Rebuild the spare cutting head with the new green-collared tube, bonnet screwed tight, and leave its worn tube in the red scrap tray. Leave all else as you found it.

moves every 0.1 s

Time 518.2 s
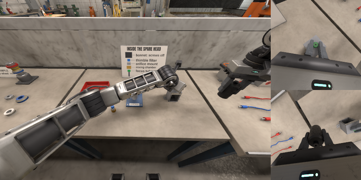C545 R596570317500600500403500524041e624529252 L557590345555571544562501421017e460562296 E500545

L500500500500500500483
hold
hold
hold
hold
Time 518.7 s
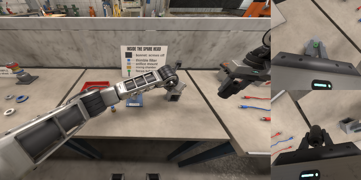C545 R596570317500600500403500524041e624529252 L557590345556571544562500421017e460562296 E500545

L500489500
L500477500
L500467499
L500465499e503487504
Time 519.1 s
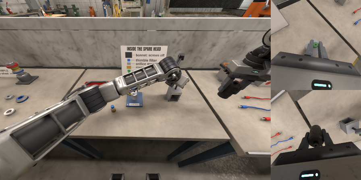C545 R596570317500600500403500524041e624529252 L557580345555571544562500421017e460559297 E500545

L500464500
L499464500
L493466499
L484471497500499500500
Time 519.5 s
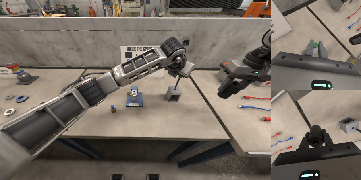C545 R596571317500600500403500524041e624529252 L555565344555571544562501421017e461552299 E500545

L468482496500498500500
L454494494500497500500
L446500493500497500500
L445502492500497500500
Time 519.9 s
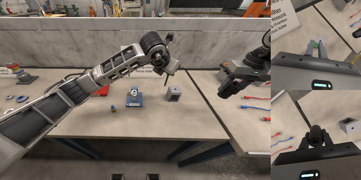C545 R596571317500600500403500524041e624529252 L536562342554570547565501424017e446554301 E500545

L445502492499497500500
L445502492499497500500
L444502493500497500500e454513487
L446502493500497500500e457510485
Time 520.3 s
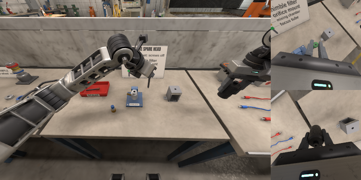C545 R596571317500600500403500524041e624529252 L512562338552570549568500427017e425559298 E500545

L452502493499497501500
L460502494499497500500
L472502496500498500500
L483501498
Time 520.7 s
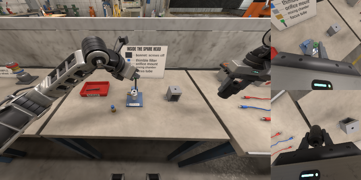C545 R596570317500600500403500524041e624529252 L498563336550570550571500429017e411561292 E500545

L492500499
hold
hold
hold
L500505500
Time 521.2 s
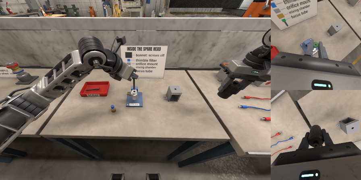C545 R596570317500600500403500524041e624529252 L496563336550570550571500429017e409561291 E500545

L501510500
L501513500
L500513500
L499517499499499500500
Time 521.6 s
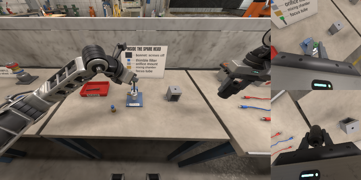C545 R596570317500600500403500524041e624529252 L496569336550571550571500429017e409564289 E500545

L500522499
L500526500500500500500
L500527500
L500525500
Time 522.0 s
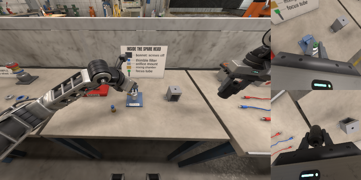C545 R596570317500600500403500524041e624529252 L497578336550571550571500429017e407569285 E500545

L500521500
L499516500
L499511499
hold
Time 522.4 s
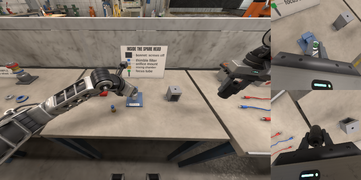C545 R596570317500600500403500524041e624529252 L496586336550571550571500429017e407572282 E500545

L500502500500500500525
hold
hold
hold
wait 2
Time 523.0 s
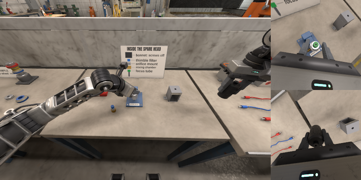C545 R596570317500600500403500524041e624529252 L496586336550571550571500430042e407572282 E500545

L493491493
L484484486500500500503
L470486480
L460493476
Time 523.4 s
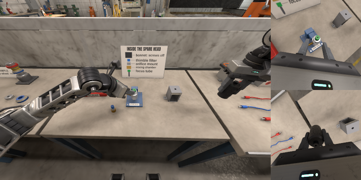C545 R596571317500600500403500524041e624529252 L487581330550571550571500430045e400570279 E500545

L453500474
L452506474500500500505
L454515476
L458524479
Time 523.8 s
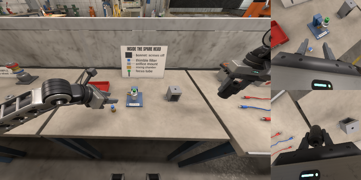C545 R596570317500600500403500524041e624529252 L468585319550571550571500430050e381563260 E500545

L470535485
L483541491
L492536497
L497525499
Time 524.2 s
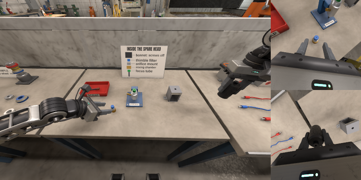C545 R596570317500600500403500524041e624529252 L461600316550571550571500430050e374559247 E500545

L500513500
hold
L500500500
hold
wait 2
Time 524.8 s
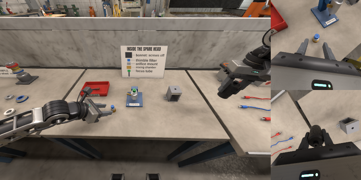C545 R596570317500600500403500524041e624529252 L461602316550571550571500430050e375560247 E500545

L504505504
L508511508
L510514510
L509514510e509512510
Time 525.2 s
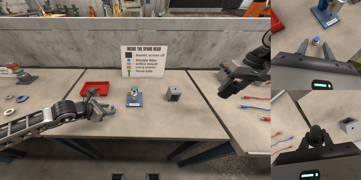C545 R596570317500600500403500524041e624529252 L464607319550571550571500430050e378565249 E500545

L508512509e508509509
L507510507500501500500e508509506
L505506503
hold
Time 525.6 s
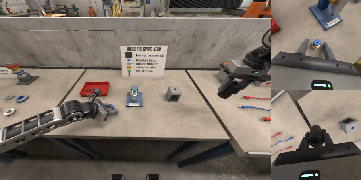C545 R596571317500600500403500524041e624529252 L467610322550571550570500429050e381569252 E500545

hold
L499500500500500500460
L499500500500500500460
L499500500500500500460
L500500500500500500475
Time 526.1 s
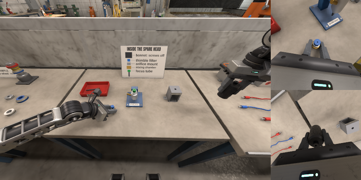C545 R596571317500600500403500524041e624529252 L467610322550571550570500429025e381569252 E500545

hold
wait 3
L500489500
L500478500
L500465500
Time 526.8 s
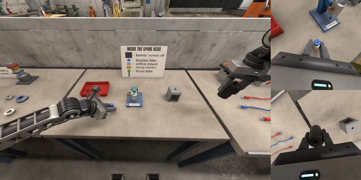C545 R596571317500600500403500524041e624529252 L467605321550571550570500429025e380567252 E500545

L500456500
L502450501
L506450503
L518456509
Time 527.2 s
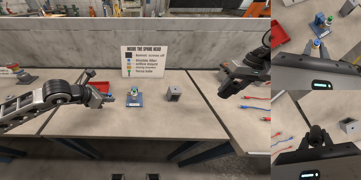C545 R596571317500600500403500524041e624529252 L468586322550571550570500429025e380562258 E500545

L530465515e527505544
L540480520
L545493521
L544500520
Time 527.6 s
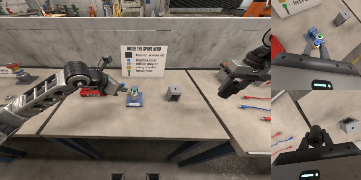C545 R596570317500600500403500524041e624529252 L486577331550571549570500429025e394566277 E500545

L539501518
L528501514
L517500509
L508500504
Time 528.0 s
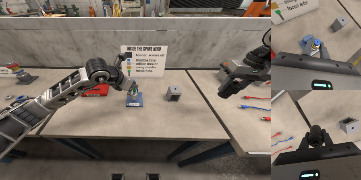C545 R596570317500600500403500524041e624529252 L496577336550571550570500429025e407568285 E500545

hold
hold
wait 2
L499504499500499500500
L499509499
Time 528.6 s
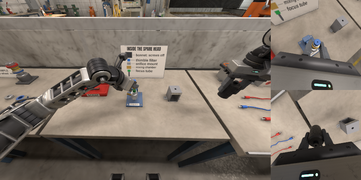C545 R596570317500600500403500524041e624529252 L497578336550571550571500429025e407568285 E500545

L499510499
L499509500
L500508500
L500507500
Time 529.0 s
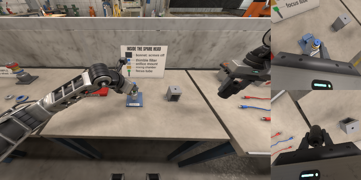C545 R596570317500600500403500524041e624529252 L496581336550571550571500429025e407570284 E500545

L500504499
L500502500500500500523
L500501500
hold
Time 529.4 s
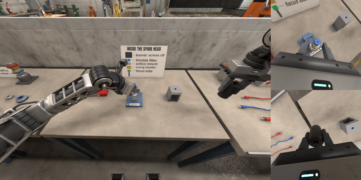C545 R596570317500600500403500524041e624529252 L496583336550571550571500430048e407570283 E500545

hold
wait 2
L494492494
R499499500 L487483488500500500506
R492498501500497500500 L477474485
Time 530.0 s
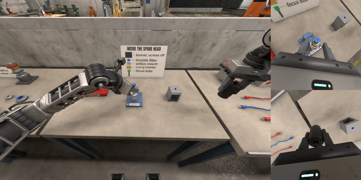C545 R596570317500600500403500524041e624529252 L494579333550571550571500429054e404569283 E500545

R482497503500495500500 L468471486500499499514
R468495506500491500500e493495518 L460471491501499499500
R457493507500488500500 L456473497501500499514
R450492509500485500500 L454474500501500499500
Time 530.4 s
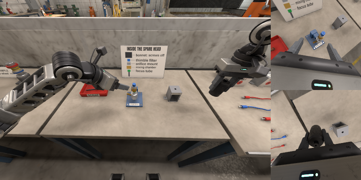C545 R583569319500600500401500512041e621528259 L478567330550570551572500430082e391562276 E500545

R446492510500484500500 L453475500501500499514
R444492510500484500500 L453475500501499499500
R444492509500484500500 L454476500501499499510
R445492509500484501500e472492536 L459478500
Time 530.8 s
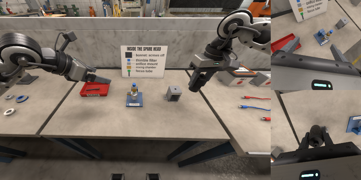C545 R560566323501600500401501488041e612526276 L458557329551568553572500431106e378552263 E500545

R445492510500484501500 L465481500501500499504
R445492510500484500500 L476487501
R445492509500484500500 L485493500
R445492510500484501500 L493496501
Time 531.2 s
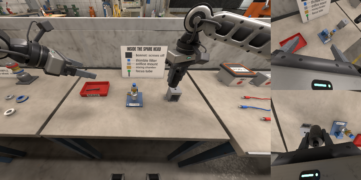C545 R537563327501600499406500465041e597523291 L447551330551567554572500431110e373546255 E500545

R445492510501484501500
R445492510501484500500 L500500500
R445491509500484500500
R445492509500484500500
